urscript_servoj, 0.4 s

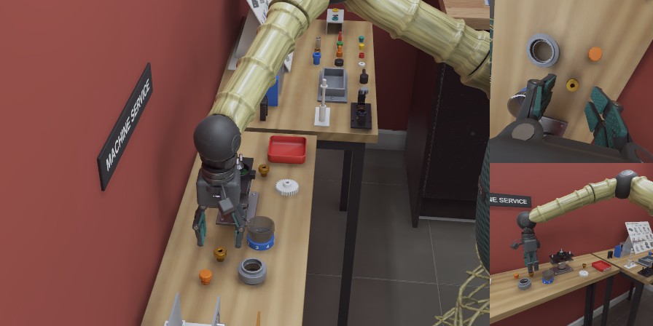R joints 120 8 59 89 -58 -68 -24, 739 138 67, 0 -1 -100, 100 1 0, 63. Torso joints 498. Camera 585 1256 1002, 8 -83 -56, -100 -9 -1
servoj([2.0921, 0.1329, 1.0213, 1.5597, -1.0091, -1.1793, -0.4135])
rq_move(111)
set_torso([0.498])

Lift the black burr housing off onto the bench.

servoj([2.2717, 0.2158, 0.9337, 1.6274, -0.8573, -1.1940, 0.1307])
rq_move(99)
